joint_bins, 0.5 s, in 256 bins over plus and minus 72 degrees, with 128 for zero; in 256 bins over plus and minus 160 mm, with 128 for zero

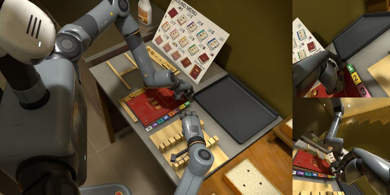R joints 38 31 -67 80 -36 30 77, 482 136 153, 5 64 -77, 5 77 64, 12, tips 17 32 123, 25 61 125, 6 61 124, -14 61 121. L joints 68 73 -121 104 12 -43 130, 537 343 39, 1 -1 -100, -89 -45 -1, 6, tips 15 -30 108, 25 -59 109, 6 -45 63, -14 -43 56. Torso joints 800. Base. Camera 261 -395 1042, 8 61 -79, 99 -13 -1

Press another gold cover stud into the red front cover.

128 128 128 128 128 128 128 32 128 128 128 128 128 128 128 128 128 128 128 128 132 149 125 135 126 139 119 38 130 131 128 129 121 128 128 129 136 128 130 134 127 128 128 128
